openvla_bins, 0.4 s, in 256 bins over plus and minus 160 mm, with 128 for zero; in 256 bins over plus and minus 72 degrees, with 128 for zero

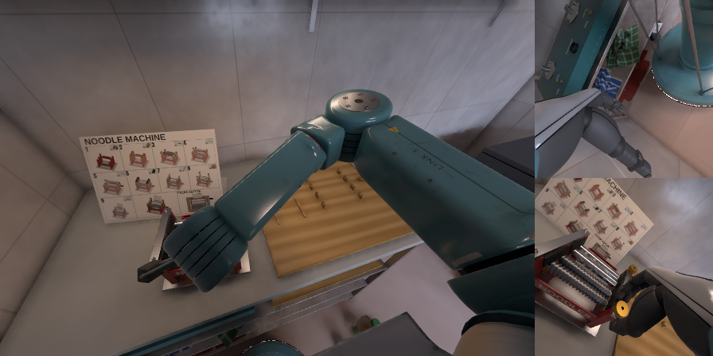R -91 147 407, 0 73 69, -10 -68 72, 38, tips 11 18 124, 24 69 125, 7 74 126. L -307 699 351, -14 95 29, 6 30 -95, 96, tips 15 12 123, 21 -106 124, 4 -106 125. Base. Head -17 43. Camera 1358, 0 -73 -69

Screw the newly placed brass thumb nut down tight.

132 127 129 128 106 107 96 132 136 128 128 129 128 128 127 127 128 128 128 128 128 128 255 128 128 128 128 128 128 128 128 128 128 128 128 128 128
